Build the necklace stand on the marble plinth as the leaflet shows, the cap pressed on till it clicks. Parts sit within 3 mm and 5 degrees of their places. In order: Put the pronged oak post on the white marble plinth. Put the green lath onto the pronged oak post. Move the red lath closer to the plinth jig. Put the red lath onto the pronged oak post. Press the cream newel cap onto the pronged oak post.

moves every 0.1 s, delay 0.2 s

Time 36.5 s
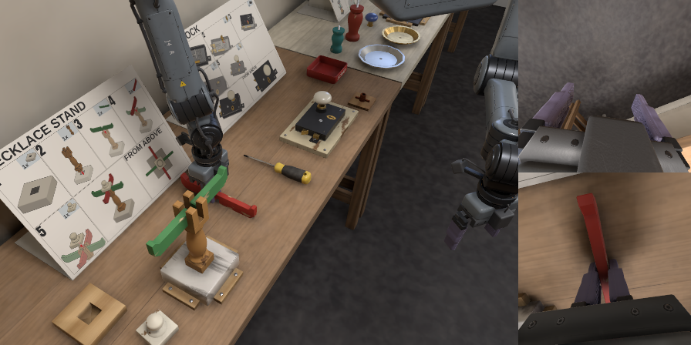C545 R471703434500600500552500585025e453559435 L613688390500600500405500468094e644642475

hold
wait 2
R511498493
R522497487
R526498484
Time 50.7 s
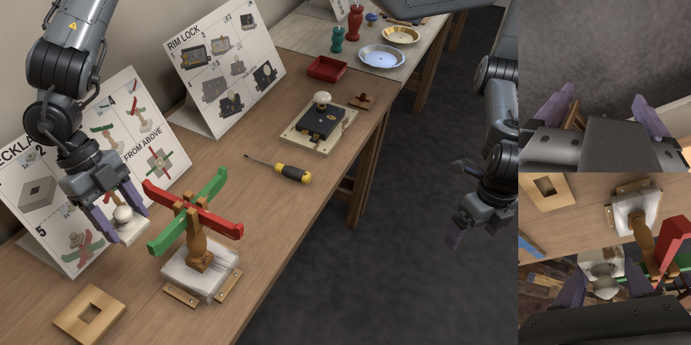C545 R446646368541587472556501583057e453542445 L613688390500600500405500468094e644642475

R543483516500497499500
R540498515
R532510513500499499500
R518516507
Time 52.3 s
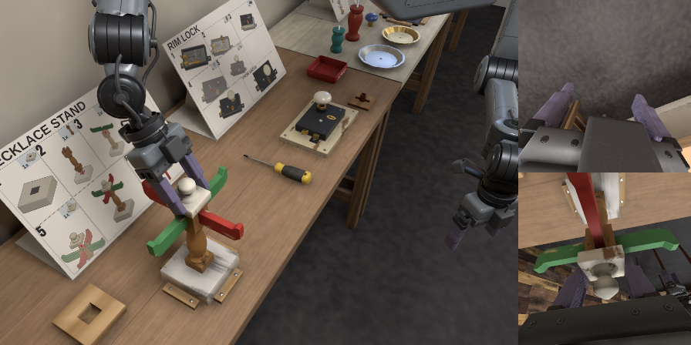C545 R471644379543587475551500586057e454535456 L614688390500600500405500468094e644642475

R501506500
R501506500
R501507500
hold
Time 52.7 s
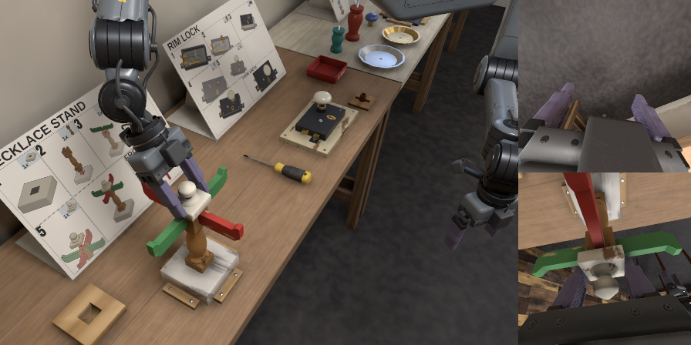C545 R471646378543587475551500586057e454536455 L613688390500600500405500468094e644642475

R502507501
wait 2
R502504501
R502501501500500501523
hold
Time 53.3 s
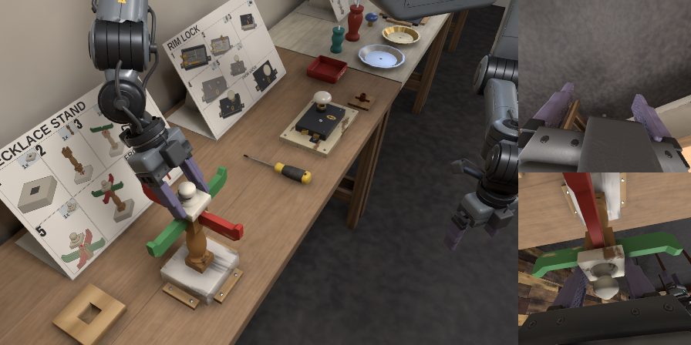C545 R471646378543587475551500586057e454536455 L613688390500600500405500468094e644642475

R500500500
hold
hold
hold
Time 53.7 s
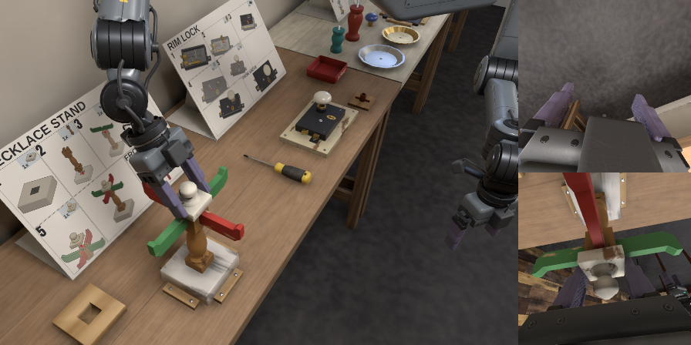C545 R471646378542587475551500586057e454536455 L613688390500600500405500468094e644642475

R500500500
hold
R500499500
R500491500
R500481500
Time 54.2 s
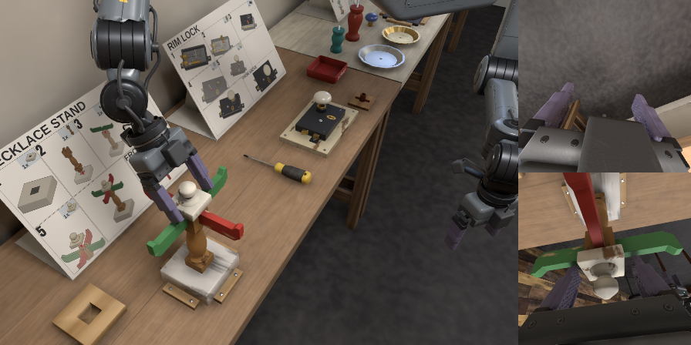C545 R471646378542587475551500586080e454536455 L613688390500600500405500468094e644642475

R500471500
R501465500
R506468501
R513475501
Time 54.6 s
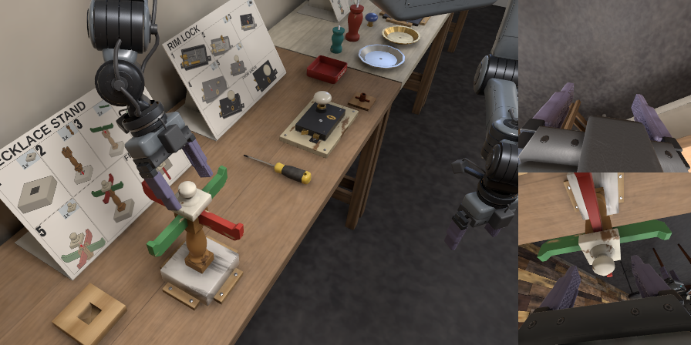C545 R471636378542587475551500586080e455532459 L613688390500600500405500468094e644642475

R525481501e503497511
R536485502
R541489503
R540493503
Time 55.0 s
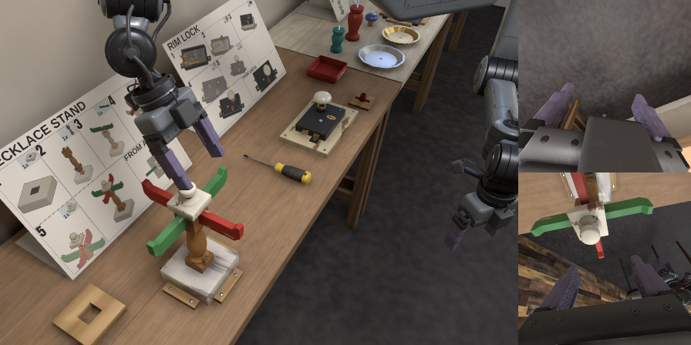C545 R480626379542587475551500586080e458527464 L613688390500600500405500468094e644642475

R531499501
R520503500
R509503500
hold
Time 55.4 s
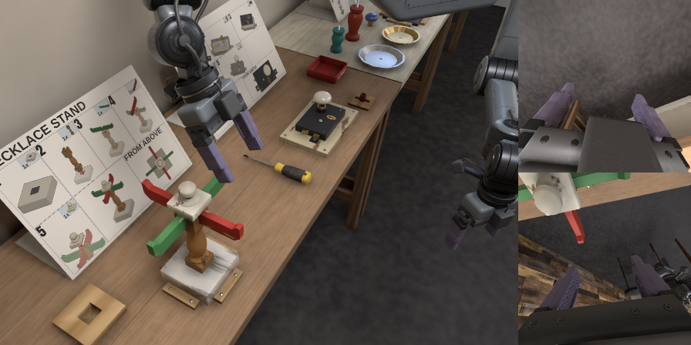C545 R495624380542587475551500586080e458528466 L614688390500600500405500468094e644643475

R500500500
hold
hold
hold
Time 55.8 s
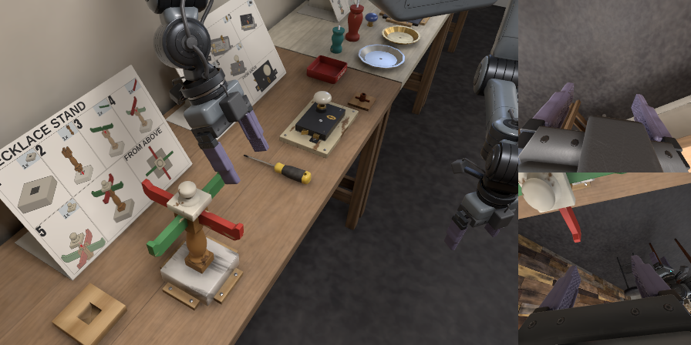C545 R496624380542587475551500586080e457528465 L613688390500600500405500468094e644643475

hold
hold
hold
hold
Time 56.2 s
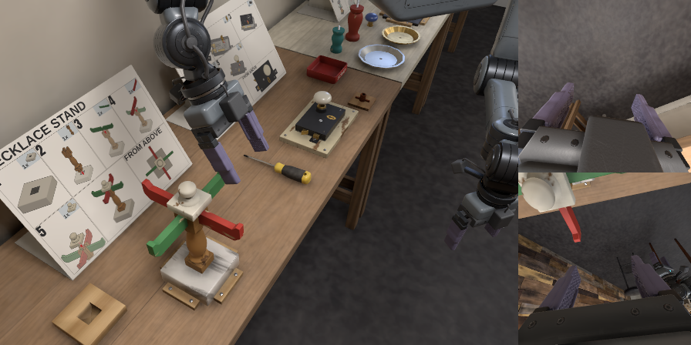C545 R496624380542587475551500586080e457528465 L613688390500600500405500468094e644643475

done
